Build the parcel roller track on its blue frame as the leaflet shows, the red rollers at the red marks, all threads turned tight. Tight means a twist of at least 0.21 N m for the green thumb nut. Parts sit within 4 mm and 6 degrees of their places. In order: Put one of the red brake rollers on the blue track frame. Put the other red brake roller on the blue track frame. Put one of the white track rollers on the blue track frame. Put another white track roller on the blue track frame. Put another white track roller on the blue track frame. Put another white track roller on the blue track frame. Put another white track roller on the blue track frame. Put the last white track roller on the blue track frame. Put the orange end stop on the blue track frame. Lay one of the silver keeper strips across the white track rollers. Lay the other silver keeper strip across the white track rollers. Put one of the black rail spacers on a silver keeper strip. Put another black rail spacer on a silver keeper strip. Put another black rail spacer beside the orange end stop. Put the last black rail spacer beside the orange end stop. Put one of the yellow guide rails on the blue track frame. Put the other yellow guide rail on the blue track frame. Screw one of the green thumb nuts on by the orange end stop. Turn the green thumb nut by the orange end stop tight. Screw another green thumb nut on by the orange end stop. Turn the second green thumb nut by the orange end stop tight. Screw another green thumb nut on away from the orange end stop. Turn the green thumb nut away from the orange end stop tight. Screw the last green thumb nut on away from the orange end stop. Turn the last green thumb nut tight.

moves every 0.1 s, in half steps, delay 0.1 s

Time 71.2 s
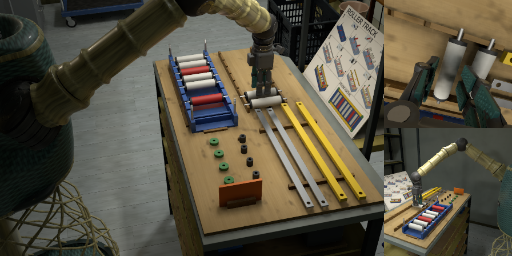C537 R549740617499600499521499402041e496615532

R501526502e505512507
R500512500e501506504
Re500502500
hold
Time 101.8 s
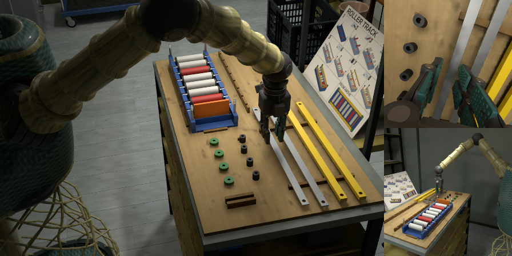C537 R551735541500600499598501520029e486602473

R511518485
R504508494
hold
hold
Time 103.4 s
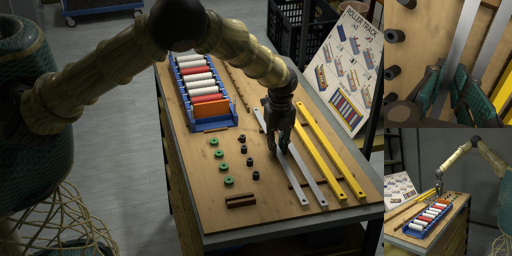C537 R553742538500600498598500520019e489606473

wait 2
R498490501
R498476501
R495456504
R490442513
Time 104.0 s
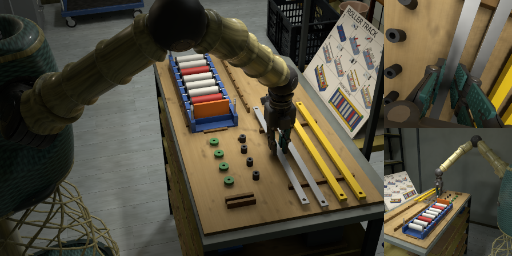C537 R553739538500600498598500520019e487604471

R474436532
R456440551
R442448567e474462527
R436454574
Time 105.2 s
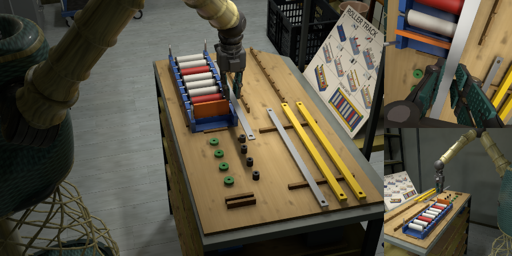C537 R519714579500600498598500520019e473584495

R429488583501502502500
R429490583
R429492583
R429494583e481492563
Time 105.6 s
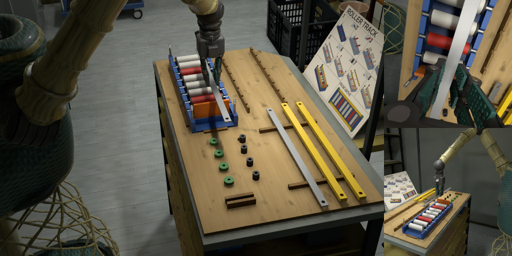C537 R502712599500600498598501519019e466579514

R429498583e482496565
R429502583
R431508578
R439512571
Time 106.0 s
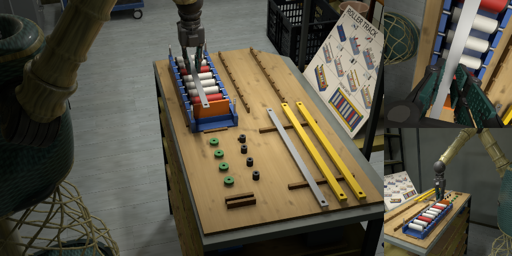C537 R488711615500600498598501519019e462578526

R456520553
R474526533
R487526516
R495520504
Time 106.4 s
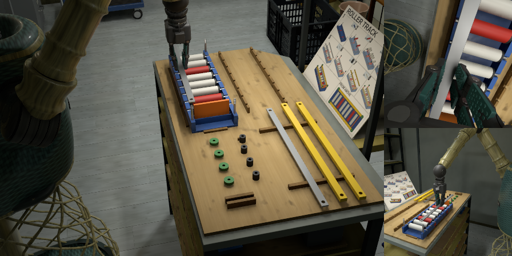C537 R478717627500600498598501519019e459580540

R499510498
hold
hold
hold
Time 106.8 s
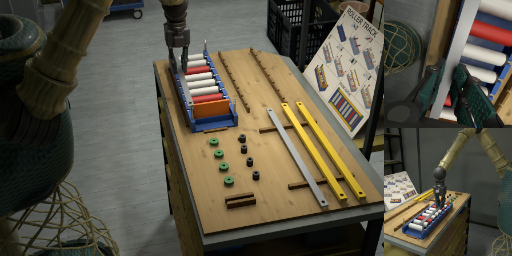C537 R478719627499600499598501519019e459580540

R498500501
R498502501501496497500
hold
R500502500
R500504500
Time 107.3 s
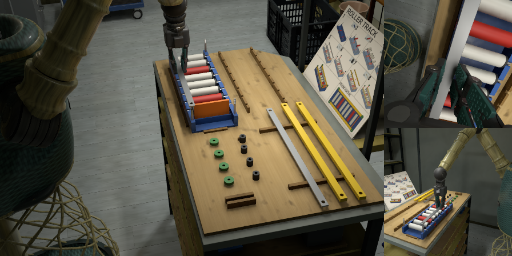C537 R478719627501600499598500521019e459580541

R500508500
R500510500
R500510500
R500510500
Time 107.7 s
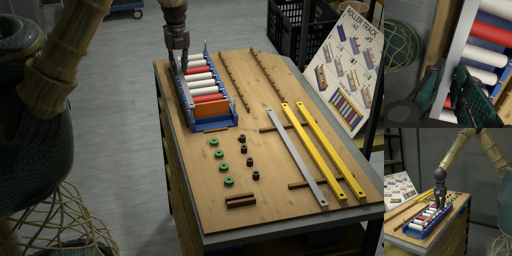C537 R478721627500600499598500521019e459581542

R500510500
R500510500
R500510500
R500510500
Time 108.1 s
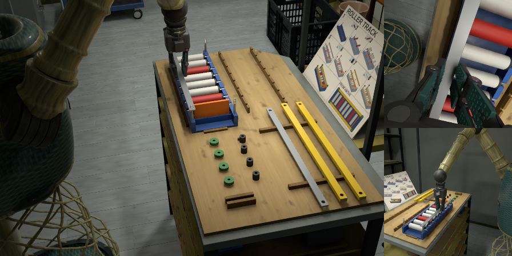C537 R478724627501600499598500521019e460582543

R503506501
R501504502
R496502500
R496502500500500500500
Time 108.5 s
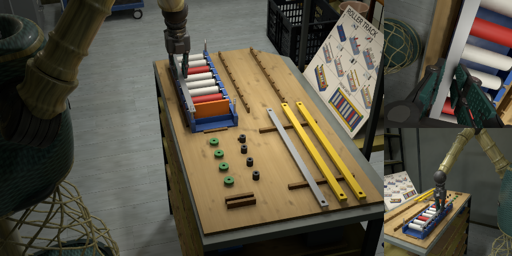C537 R478725627500600499598500521019e460582544

R498502501
R502504499
R502508499
R500510500
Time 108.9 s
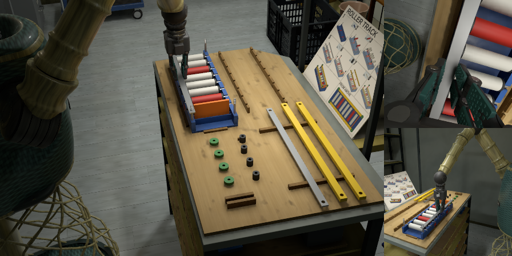C537 R478726627500600499598500521019e461583545

R498510501
R498508501
R500508500
R500510500
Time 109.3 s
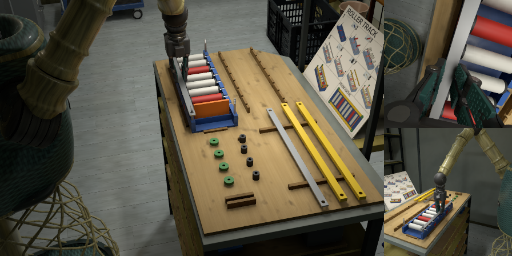C537 R478728627500600499598500521019e461584546

R500510500
R498510501
R498508501e509508501
R500508500e509506501
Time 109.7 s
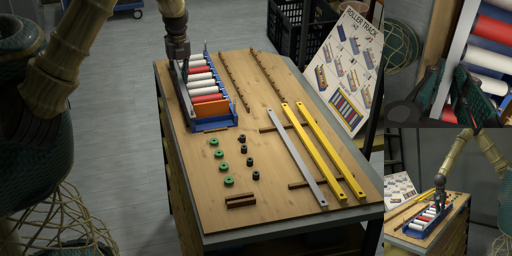C537 R478730627500600499598500521019e461584547

hold
hold
R498498501
hold
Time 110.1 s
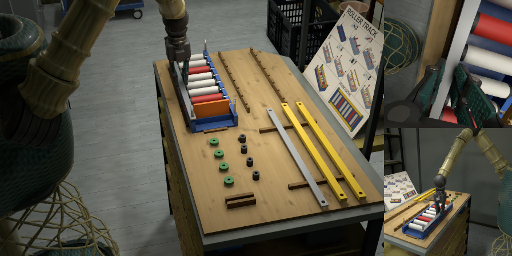C537 R478732627500600499598500521019e462585547

R500500500500500500510
R500500500500500500507
hold
hold
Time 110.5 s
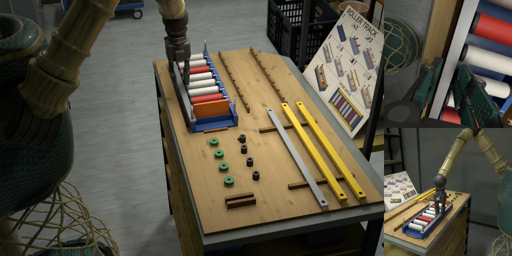C537 R478732627500600499598500521027e462585547

R500496500
R500486500
R506470493
R516456481
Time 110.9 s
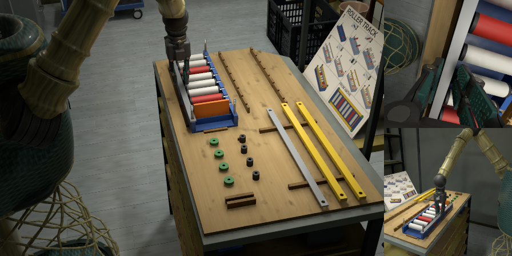C537 R478730627500600499598500521026e462584545

R533450464500500500503
R554456445
R568464433
R574474426
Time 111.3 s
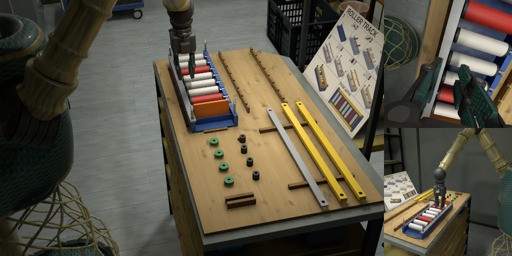C537 R485721620500600499598500521029e463581535

R574482424
R575488422e530510422
R576492424e528514423
R576496424e525514430
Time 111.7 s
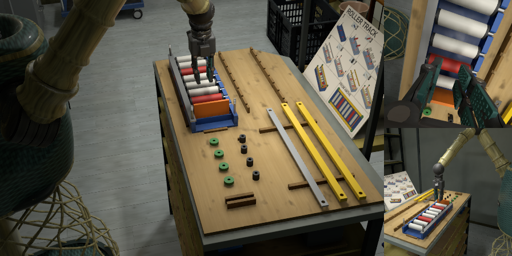C537 R503716601500600499598500521029e471582513

R576498424e520514436
R576500424
R576502424
R576506424
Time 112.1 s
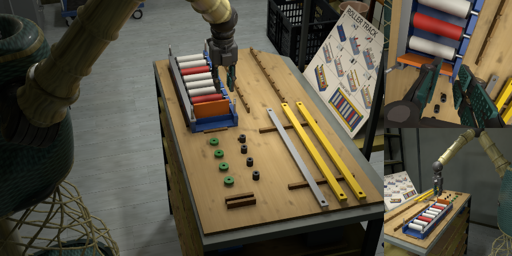C537 R517716587500600499598500521029e474585501

R577510423
R576512424
R574514424e523530448
R574518424e524534450
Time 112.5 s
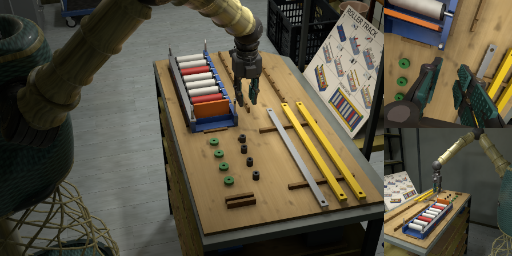C537 R536718567500600499598501521029e480592486

R576522425e523534455
R574526426e523536459
R571530428e524536463
R569538428e526540468
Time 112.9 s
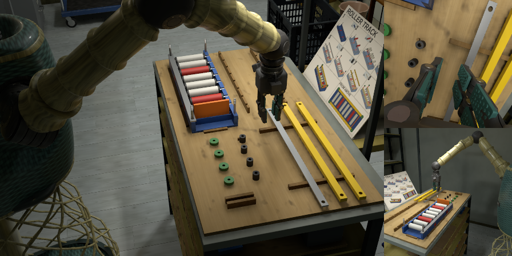C537 R552724551499600499598501521029e485600476

R562544438e527540475
R548550452e526540484
R531546469
R516534485
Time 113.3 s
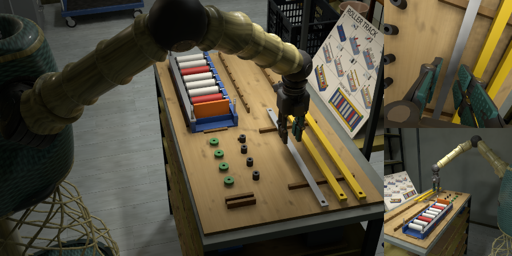C537 R563732539499600499598501521029e490607472

R505520496
hold
hold
hold
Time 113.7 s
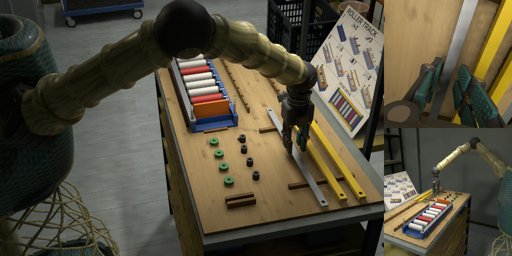C537 R565738537500600499598501521029e492610472

hold
hold
hold
R499500503
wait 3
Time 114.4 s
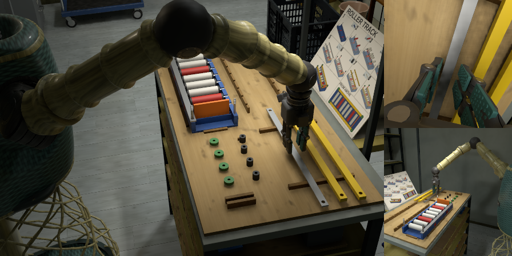C537 R565738537500600499598500521029e492610472

R498506501
R499514503
R501520502
R500518500
R498510501
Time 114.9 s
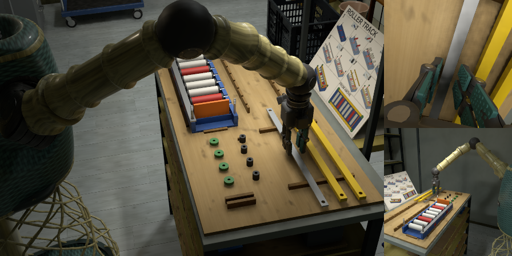C537 R565741537500600499598500521029e493611473

R498502501
hold
R500498500500500500470
hold
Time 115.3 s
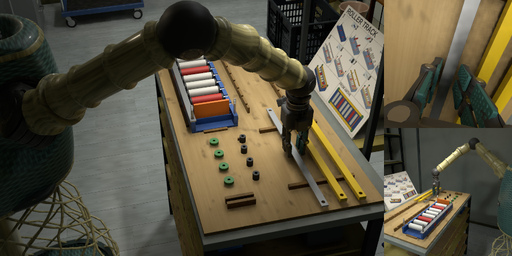C537 R565742537500600499598500521029e494612474

hold
hold
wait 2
R499490503
R496476506
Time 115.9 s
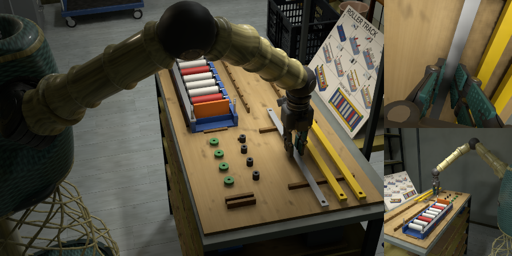C537 R565742537500600499598500521019e493611473

R488458518
R480444536
R467442560e482466526
R456448579e483466539
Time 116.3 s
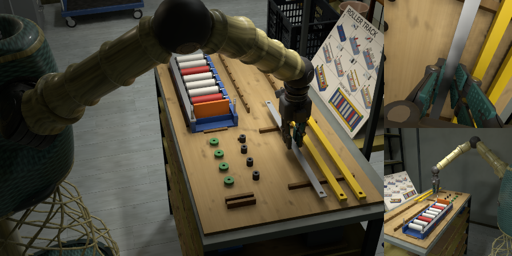C537 R563733542500600499598500521019e490605476

R450454588e485466549
R449460590e486470553
R449468590e487474554
R448470593500502500500e488476558
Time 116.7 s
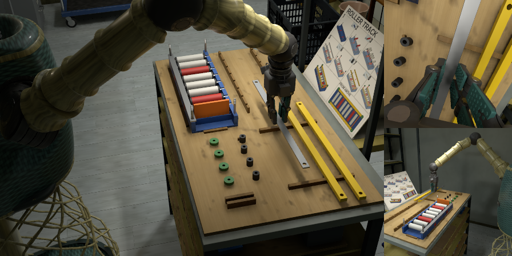C537 R552724562500600498598500521019e486598488

R448474593e487478561
R446476594
R446478594
R449478595
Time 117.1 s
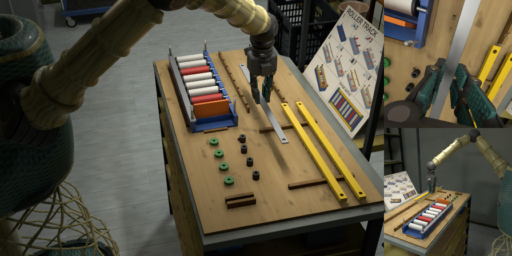C537 R541718582500600498598500520019e483593502

R449482595
R447486596
R446488594e490496564
R447488596e490500564
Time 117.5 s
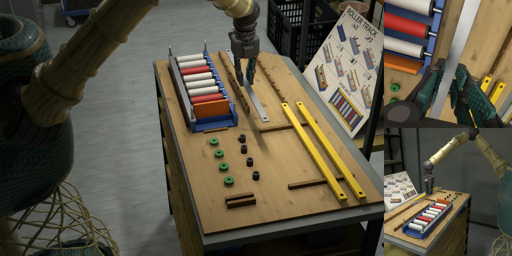C537 R530715602501600498598500520019e479591517

R449492595503502501500e486500570
R448496593e482502571
R451498590e484504569
R454504580e487508565
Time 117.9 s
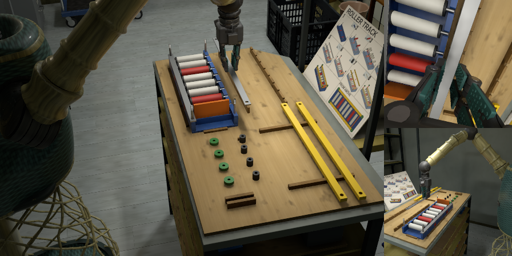C537 R519713623500600499598500519019e476591533

R467512560e492510550
R478520538e498512535
R489520517
R498518505500500500500
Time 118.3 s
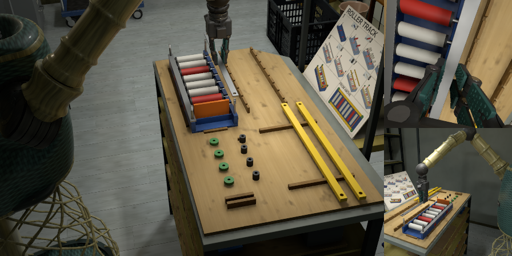C537 R512717635500600499598500519019e475593542

R500510500
hold
hold
hold
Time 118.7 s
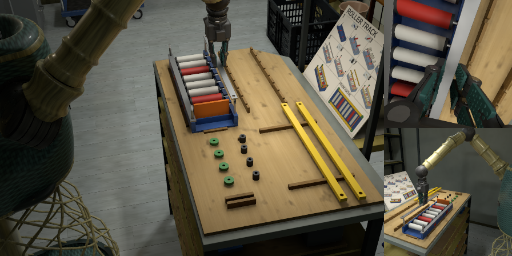C537 R512719635500600499598500519019e475594542

hold
R499500498
hold
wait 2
R500500500
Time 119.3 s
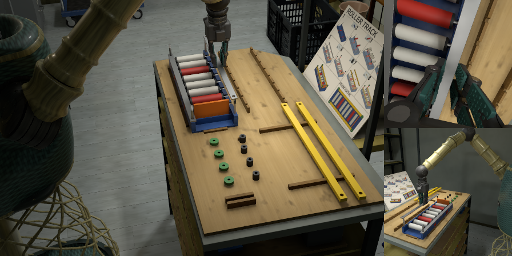C537 R512719634500600499598500519019e475594542

R499502498500496500500
R499502498
R499502498
R500504500
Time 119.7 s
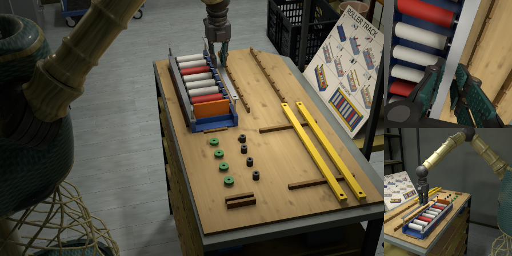C537 R512719634500600499598500521019e476594542

R498508501
R498510501
R500510500
R500510500
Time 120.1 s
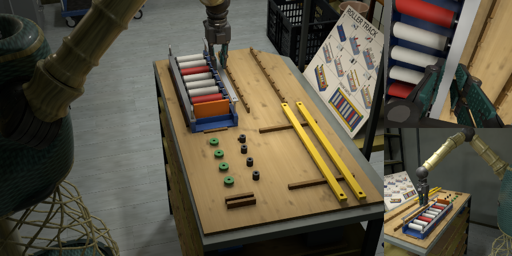C537 R512722634500600498598500521019e476595543

R500510500
R500510500
R500510500
R500510500
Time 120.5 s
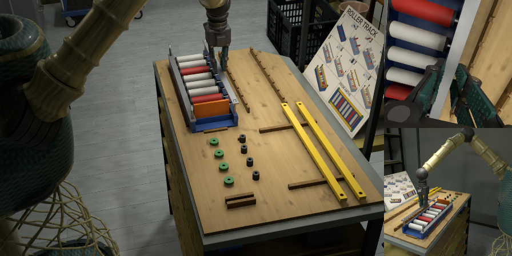C537 R512724634500600499598500521019e477596544

R500506500
R500504500
R497504499
R495504498
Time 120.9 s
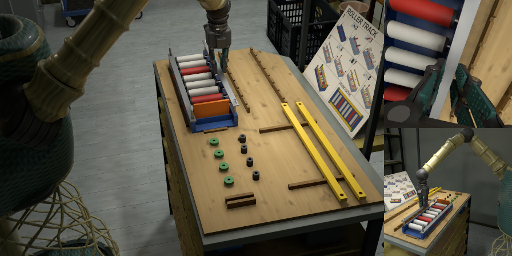C537 R512725634500600500598500521019e477596543

R497504499
R500504500497500499500
R502506499
R500508500
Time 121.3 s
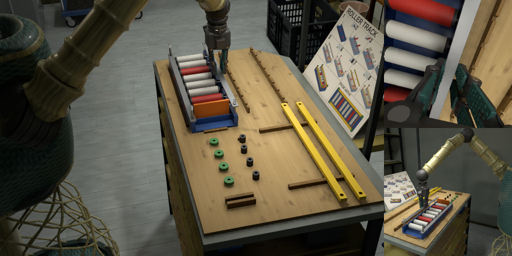C537 R512726634500600499598500521019e477597544

R500510500
R500510500
R500510500
R500510500
